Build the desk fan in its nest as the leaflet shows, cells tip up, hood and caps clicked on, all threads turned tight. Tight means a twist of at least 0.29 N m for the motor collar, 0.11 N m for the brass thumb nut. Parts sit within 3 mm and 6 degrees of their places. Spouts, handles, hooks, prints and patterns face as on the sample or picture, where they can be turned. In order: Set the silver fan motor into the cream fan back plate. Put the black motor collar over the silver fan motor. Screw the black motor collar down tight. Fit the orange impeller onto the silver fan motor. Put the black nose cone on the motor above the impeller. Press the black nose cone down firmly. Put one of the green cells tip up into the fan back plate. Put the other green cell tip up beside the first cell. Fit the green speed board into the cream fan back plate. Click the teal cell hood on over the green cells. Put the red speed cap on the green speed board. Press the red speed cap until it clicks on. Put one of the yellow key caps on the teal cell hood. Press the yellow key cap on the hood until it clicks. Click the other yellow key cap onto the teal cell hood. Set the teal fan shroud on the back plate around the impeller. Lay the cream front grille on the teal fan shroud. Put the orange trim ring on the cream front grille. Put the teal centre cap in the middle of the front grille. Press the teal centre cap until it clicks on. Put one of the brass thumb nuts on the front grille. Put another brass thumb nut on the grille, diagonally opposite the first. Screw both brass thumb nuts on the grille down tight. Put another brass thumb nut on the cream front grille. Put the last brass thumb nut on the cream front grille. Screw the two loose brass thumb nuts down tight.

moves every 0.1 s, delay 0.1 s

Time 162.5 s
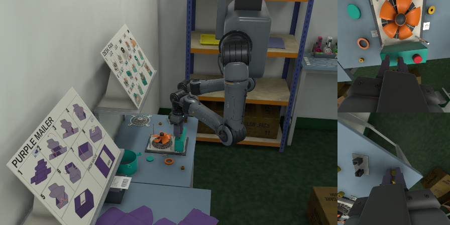C531 R520781708500600500580500560015e602703677 L510759632501600500544499590025e565707560

R500485497500499500500 L500497500
R499474491500496500500 L500492499
R497467481500493500500 L496489496
R496468469500490500500 L485490485501500502500
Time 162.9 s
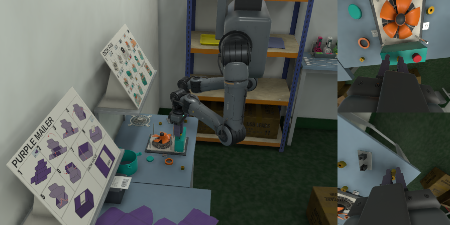C531 R520772705500600500578500563015e606702681 L510756632500600500543500590025e564707559

R495472459500487500500 L475494474501500503500
R494477453499484499500 L470500465501499503500
R494480451499483499500 L467504462502499503500
R493482450499484500500e489502518 L466506461502500503500
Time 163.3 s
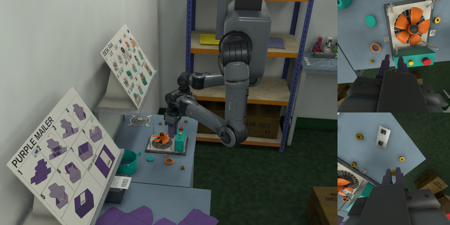C531 R518760687500600500562500578015e607702694 L499755619497600502543500590025e568706557

R494484450500484500500e483503513 L468508460501500504500
R493485450500483500500e478505508 L470509459501499504500
R493486450499483500500e474507502 L471509457501499504500
R492486449499483500500e472507495 L473509457501499503500
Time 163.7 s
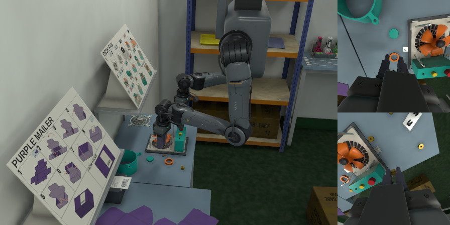C531 R516753665500600501541499591015e598704699 L485758601491600505542499591025e573706562

R493487448499483500500e471506489 L474508456501499503500
R493489448499483500500 L471506457501498504500
R493494450499483500500 L467504463500498504500
R493503453500484500500 L459498474500498503500
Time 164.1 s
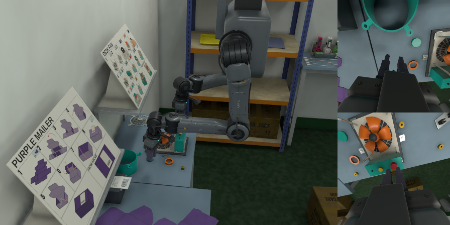C531 R513748642500600500515500599015e584706693 L473762582487599506540500592025e569706570

R494511460500487500500 L452493486501498503500
R496517476499492500500 L449490497501498502500
R499519490499496500500 L451491505501499502500
R501515498 L454496508500499502500
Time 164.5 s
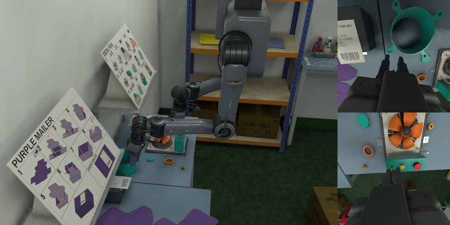C531 R511754628500600500499500600015e579707688 L452759576483598507538500593025e549705573

R500509500 L462501509500499502500
R500507500 L476507506
R501505500 L490511503
R501503500 L498510501
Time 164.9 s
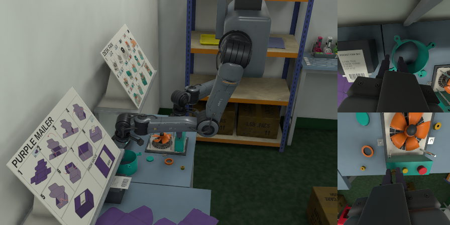C531 R511758627500600500498500600015e579707688 L438760579481598507537500593025e539703573

L500507500
hold
hold
hold
